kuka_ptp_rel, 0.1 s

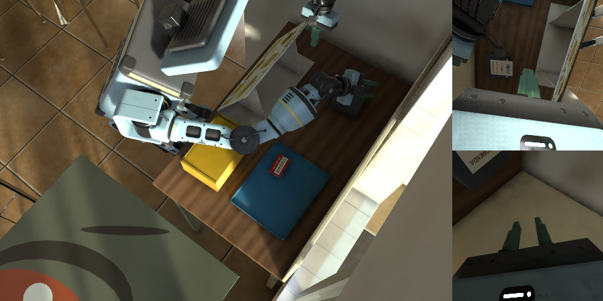R joints 115 5 -65 57 40 -50 -97, 803 14 1046, 84 33 -43, 7 72 69, 30. L joints 147 19 -84 61 -64 102 -69, 581 100 1150, 0 -27 -96, -88 46 -13, 0. Torso joints 346. Base. Camera 530 -786 2269, -13 37 -92, 98 20 -6

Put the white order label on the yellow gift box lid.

R: PTP_REL {A1 0.87, A2 0.93, A3 -2.44, A4 0.95, A5 0.15, A6 3.32, A7 3.15}
L: PTP_REL {A1 0.08, A2 -0.03, A3 0.02, A4 -0.09, A5 0.01, A6 0.07, A7 -0.03}
L: GRIP(0.2)
